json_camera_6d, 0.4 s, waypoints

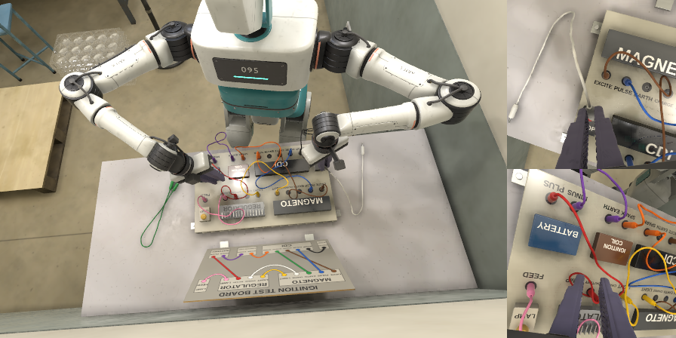R -123 34 964, 45 25 85, 87 -34 -36, 21. L 234 -13 938, 21 35 91, -86 52 0, 10. Base. Camera 1017, -9 -36 -93
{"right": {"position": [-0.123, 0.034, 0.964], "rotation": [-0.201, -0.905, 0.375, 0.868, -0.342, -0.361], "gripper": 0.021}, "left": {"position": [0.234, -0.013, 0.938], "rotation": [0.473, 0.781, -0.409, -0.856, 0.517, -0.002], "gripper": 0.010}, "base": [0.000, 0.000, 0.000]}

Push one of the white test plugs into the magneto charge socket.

{"right": {"position": [-0.214, 0.037, 0.989], "rotation": [-0.112, -0.993, -0.041, 0.924, -0.089, -0.371], "gripper": 0.021}, "left": {"position": [0.152, 0.021, 0.924], "rotation": [0.424, 0.491, -0.761, -0.821, 0.562, -0.094], "gripper": 0.000}, "base": [0.000, 0.000, 0.000]}
